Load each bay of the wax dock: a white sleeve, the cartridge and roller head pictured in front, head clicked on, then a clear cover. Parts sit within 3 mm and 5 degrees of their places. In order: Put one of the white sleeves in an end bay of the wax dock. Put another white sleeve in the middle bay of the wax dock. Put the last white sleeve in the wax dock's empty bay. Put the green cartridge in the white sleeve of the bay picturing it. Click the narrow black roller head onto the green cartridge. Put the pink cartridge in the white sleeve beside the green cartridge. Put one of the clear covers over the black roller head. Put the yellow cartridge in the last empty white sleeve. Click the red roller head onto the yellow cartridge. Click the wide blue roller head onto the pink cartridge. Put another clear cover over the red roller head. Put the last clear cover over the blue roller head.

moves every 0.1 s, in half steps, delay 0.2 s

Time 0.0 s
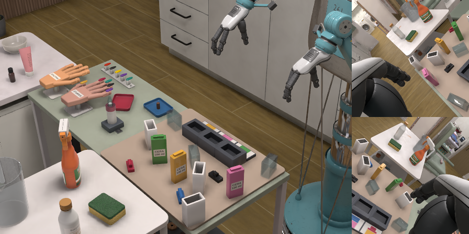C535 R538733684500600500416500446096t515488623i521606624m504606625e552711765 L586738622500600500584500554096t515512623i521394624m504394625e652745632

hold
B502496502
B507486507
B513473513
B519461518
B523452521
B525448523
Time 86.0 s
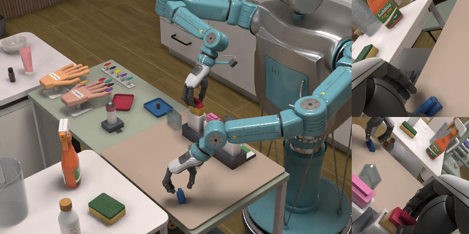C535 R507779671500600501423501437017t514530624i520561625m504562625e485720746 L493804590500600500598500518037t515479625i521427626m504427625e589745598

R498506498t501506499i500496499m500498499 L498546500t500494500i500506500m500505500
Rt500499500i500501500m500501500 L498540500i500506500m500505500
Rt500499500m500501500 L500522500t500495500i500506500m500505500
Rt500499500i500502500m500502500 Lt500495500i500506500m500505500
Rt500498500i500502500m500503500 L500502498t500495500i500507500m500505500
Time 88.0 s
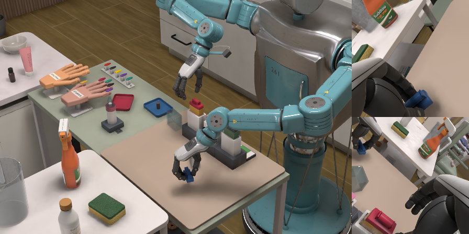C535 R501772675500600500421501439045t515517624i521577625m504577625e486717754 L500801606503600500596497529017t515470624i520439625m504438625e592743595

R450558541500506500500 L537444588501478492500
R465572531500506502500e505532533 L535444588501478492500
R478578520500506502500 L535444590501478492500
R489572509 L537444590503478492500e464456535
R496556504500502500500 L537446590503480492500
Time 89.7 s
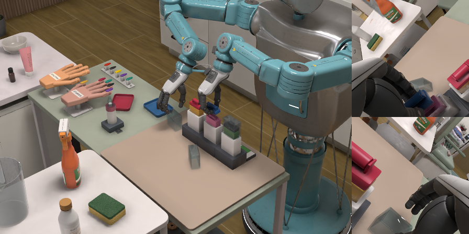C535 R487795687500600500417500444045t515517624i521577625m504577625e487731770 L520773654515599505577486563017t515470624i520439625m504438625e578722609

L494512501509500487500
L494512501509500489500
L496512500505500492500
L500512500
L500510500
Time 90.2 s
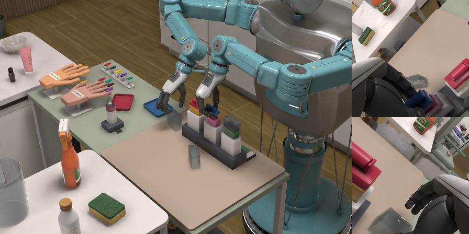C535 R487795687500600500417500444045t515517624i521577625m504577625e487731770 L520775654523597511574475562017t515470624i520439625m504438625e577725610

L500510500
L506506501
L510502499500500502500
L510500501497500510500e509490491
L510502503494502519500
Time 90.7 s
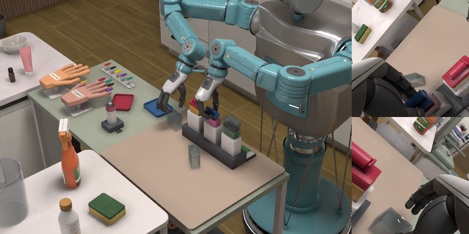C535 R487796687500600500417500444045t515517624i521577625m504577625e487731770 L520778654524596511574474562017t515470624i520439625m504438625e577726610

L508504503491502525500
L508506501491500527500
L506510501491500525500
L504512500494500519500
L502514502497500510500t502475491i501517494m500506498
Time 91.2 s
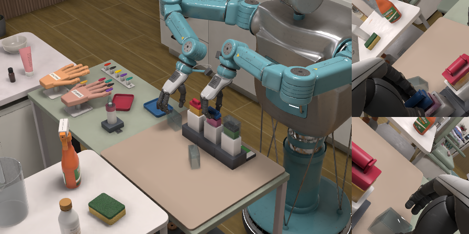C535 R487795687500600500417500444045t515517624i521577625m504577625e487731770 L521778654507600506578491562017t515470624i520439625m504438625e580725607

L498518500
L498522500
L498524500
L500526502t503475491i498517494m500508497
L500530500
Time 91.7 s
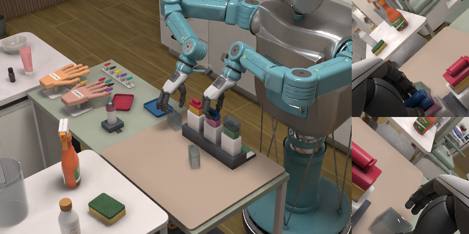C535 R487795687500600500417500444045t515517624i521577625m504577625e487731770 L521779654497600503578500563017t514470624i522439625m504437625e580726606

L500534500
L502538500
hold
hold
hold
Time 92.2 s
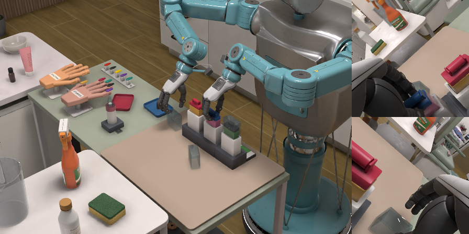C535 R488795687500600500417500444045t515517624i521577625m504577625e487731770 L521781654497600503578501563016t514470624i521439625m504438624e580727606

L502518500
L502506500
L500500500
L500496500
L500496500
hold
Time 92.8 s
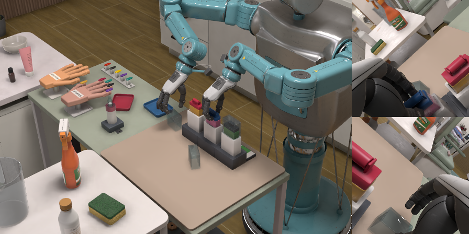C535 R487796687500600500417500444045t515517624i521577625m504577625e487731770 L521780654498600503578500563017t514470624i521439625m504438625e580727606

hold
hold
R502514500500502500500 L502496500500498500500t503477492i499516494m501507497
R502528500 L502496498500494500500t502483495i500512496m501505498
R502540500500502500500 L500496498t501494499i500504499m500502500
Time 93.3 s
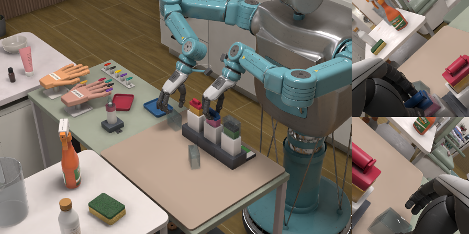C535 R487796687500600500417500444045t515517624i521577625m504577625e487731770 L521780654498600503578499563017t514470624i521439626m504438625e580726606

R500546500t501503500i500497500m500498500 Lt500501500i500499500m499500500
R500540500t501505500i500495500m500495500 Lt500501500m499499500
R500528500e499508492 Lt500501500i500498500m500498500
R500514500t500504500i500495500m500495500 Lt500501500i500498500m500497500
R500506500t500504500i500495500m500495500 Lt500505500i500493500m500494500
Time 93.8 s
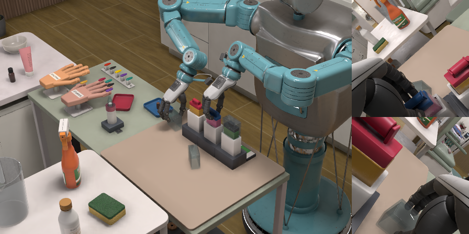C535 R488805687500600500416500445038t515521624i521574625m504574625e486736768 L521779654498600503576499565021t514473625i521437626m503436625e580726606

Ri500495500m500495500 Lt501505500i500493500
Rt500503500i500495500m500495500 Lt501503500
Rt500499500i500495500m500498500
Rt500505499i500497499 Lm501499500
Rt501513497i500495498m500498499
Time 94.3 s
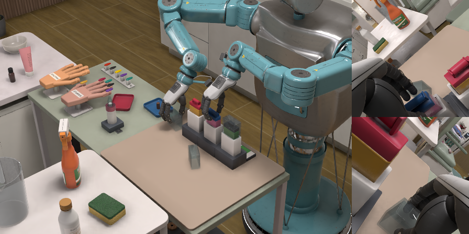C535 R488807687500600500416500445029t515523624i521567626m504567625e486736767 L521779654498600503576499565032t515477625i521430626m503430625e580726606

Rt501519495i500492497m500496498
Rt501517496
R500490500i500489497m500494498 L500490500t500504500i500496500m500495500
R500472500 L500472500t500506500i500494500m500494500e504480498
R500446500502498500500 L498458496500504502500e508472497
